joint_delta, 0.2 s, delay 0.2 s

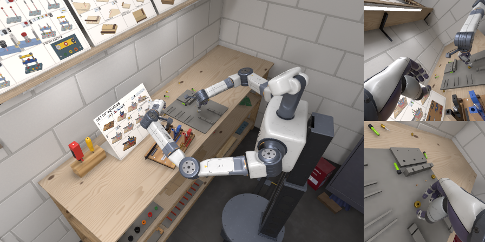R joints 73 50 -89 97 47 -101 123, 560 -347 44, 0 0 -100, 25 -97 0, 19, tips 15 23 124, 15 71 125, 7 44 74, -10 41 66, -22 39 60. L joints 74 19 -56 59 119 -58 -59, 684 -20 264, 10 -57 -82, -14 80 -58, 18, tips 15 -31 124, 21 -64 125, 4 -63 125, -12 -64 122, -27 -66 110. Torso joints 728. Base. Camera 172 970 1253, 26 -67 -70, -93 -36 -1

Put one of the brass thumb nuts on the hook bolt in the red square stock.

R482489496480486519505499t500500500i500500501m500500500r500500499l501500499 L500500500499500500499501t500500500i500499500l500500500 B500500500
